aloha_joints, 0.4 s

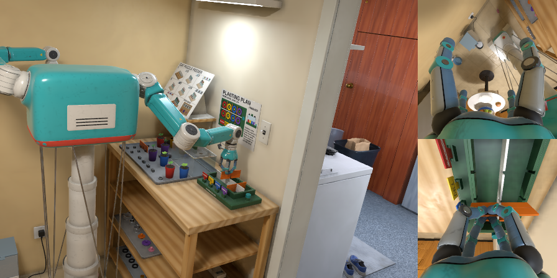R joints -54 20 68 89 56 -91 58, -197 -661 116, -2 1 -100, -69 -73 0, 3, tips 0 -8 121, 8 0 123, 0 8 122, -8 0 122. L joints 92 34 -71 97 -83 92 -8, 414 51 365, 0 0 -100, 0 -100 0, 126, tips 0 73 123, 73 0 123, 0 -73 123, -73 0 123. Torso joints 668. Base. Camera -1573 418 872, 78 -54 -32, -53 -84 12
[1.604, 0.595, -1.236, 1.698, -1.444, 1.611, -0.139, 1.00, 0.000, 0.073, 0.123, 0.073, 0.000, 0.123, 0.000, -0.073, 0.123, -0.073, 0.000, 0.123, -0.940, 0.353, 1.190, 1.554, 0.979, -1.591, 1.004, 0.02, 0.000, -0.008, 0.121, 0.008, 0.000, 0.123, 0.000, 0.008, 0.122, -0.008, 0.000, 0.122, 0.668, 0.000, 0.000, 0.000]

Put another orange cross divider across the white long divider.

[1.605, 0.594, -1.236, 1.697, -1.444, 1.611, -0.139, 1.00, 0.000, 0.073, 0.123, 0.073, 0.000, 0.123, 0.000, -0.073, 0.123, -0.073, 0.000, 0.123, -0.936, 0.318, 1.188, 1.581, 0.956, -1.540, 0.993, 0.00, 0.001, 0.009, 0.109, -0.021, 0.000, 0.099, 0.002, -0.020, 0.099, 0.019, 0.000, 0.100, 0.668, 0.000, 0.000, 0.000]
